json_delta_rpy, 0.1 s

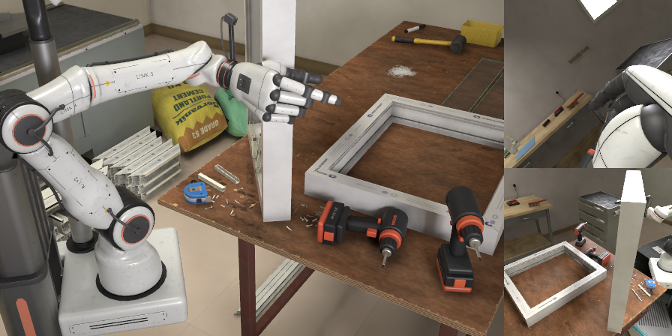R 513 -29 441, 97 -8 -22, -5 -99 12, 88, tips 22 -9 176, 22 137 178, 9 62 106, -14 57 94, -30 55 85. Camera 153 -1142 975, 15 83 -53, 98 -19 -1

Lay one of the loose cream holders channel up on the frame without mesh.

{"arm": {"position": {"x": -9.4, "y": -1.2, "z": -7.7}, "rotation": {"roll": -0.7, "pitch": 2.5, "yaw": -1.0}, "grip": 0.53, "thumb": {"thumb_x": 0.1, "thumb_y": 4.8, "thumb_z": -0.3}, "index": {"index_x": 0.1, "index_y": -3.7, "index_z": 0.2}}}
